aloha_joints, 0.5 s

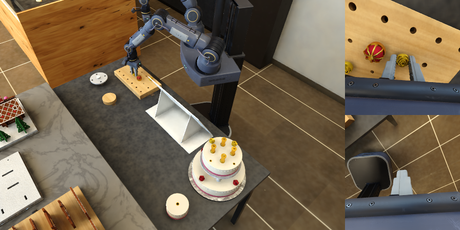R joints 23 20 -12 112 -20 39 -19, 353 -419 203, 0 0 -100, 0 -100 0, 0. L joints -38 81 -16 67 -1 44 76, 503 -98 56, 0 0 -100, 66 -75 0, 25. Torso joints 587. Base. Camera 567 1359 1235, -15 -65 -75, -97 22 0
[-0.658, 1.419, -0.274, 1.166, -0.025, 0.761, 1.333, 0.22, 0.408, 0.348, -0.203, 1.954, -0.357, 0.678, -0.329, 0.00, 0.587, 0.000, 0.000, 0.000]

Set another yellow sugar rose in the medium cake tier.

[-0.683, 1.254, -0.284, 1.264, -0.031, 0.828, 1.314, 0.15, 0.407, 0.348, -0.203, 1.954, -0.357, 0.678, -0.328, 0.00, 0.587, 0.000, 0.000, 0.000]
